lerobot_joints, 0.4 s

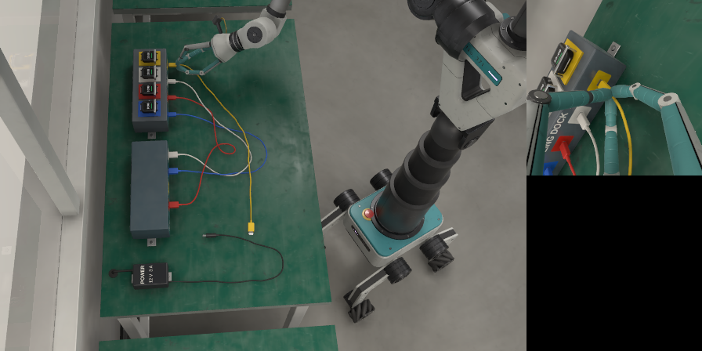R joints 29 86 -86 97 -24 -40 -49, 494 -656 32, 69 -43 -58, -54 24 -81, 2, tips 0 -9 196, 6 -3 201, -6 -2 201. Torso joints 423. Base. Camera 941 398 1544, -28 -35 -89, -85 52 6
{"j1.pos": 29.2, "j2.pos": 86.5, "j3.pos": -85.5, "j4.pos": 96.9, "j5.pos": -24.3, "j6.pos": -40.0, "j7.pos": -48.7, "grip.pos": 1, "thumb_x.pos": 0.0, "thumb_y.pos": -9.5, "thumb_z.pos": 196.0, "index_x.pos": 5.5, "index_y.pos": -2.6, "index_z.pos": 201.0, "middle_x.pos": -6.2, "middle_y.pos": -1.7, "middle_z.pos": 200.9, "t1.pos": 422.6, "forward.pos": 0.0, "left.pos": 0.0, "turn_left.pos": 0.0}

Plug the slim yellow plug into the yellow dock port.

{"j1.pos": 30.2, "j2.pos": 85.4, "j3.pos": -84.6, "j4.pos": 94.8, "j5.pos": -22.6, "j6.pos": -38.3, "j7.pos": -50.7, "grip.pos": 15, "thumb_x.pos": 0.0, "thumb_y.pos": -0.5, "thumb_z.pos": 192.4, "index_x.pos": -25.4, "index_y.pos": -15.0, "index_z.pos": 185.0, "middle_x.pos": 25.6, "middle_y.pos": -14.3, "middle_z.pos": 184.9, "t1.pos": 422.6, "forward.pos": 0.0, "left.pos": -0.2, "turn_left.pos": 0.0}
